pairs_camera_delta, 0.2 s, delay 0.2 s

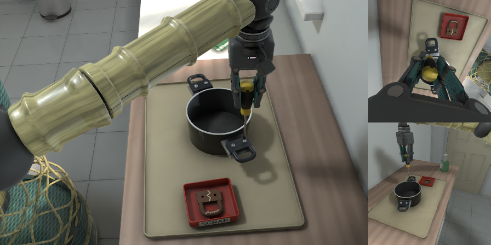R 132 -60 862, 5 68 73, -100 2 6, 27. Camera 836, -5 -68 -73

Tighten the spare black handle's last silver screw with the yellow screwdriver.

position x=+1 y=+1 z=-1 rotation rx=-2.8 ry=-33.1 rz=-34.8 grip=-9
